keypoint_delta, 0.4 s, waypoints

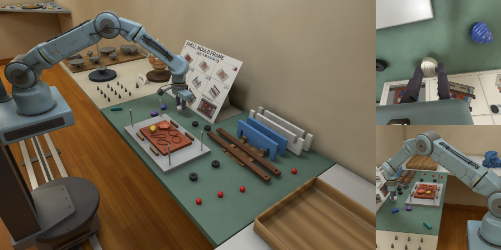R -42 611 1119, -1 100 1, -63 -1 78, 30. Base. Camera 657, 0 55 84, 100 0 0

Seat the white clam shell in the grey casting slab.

R504469429471499520527500482
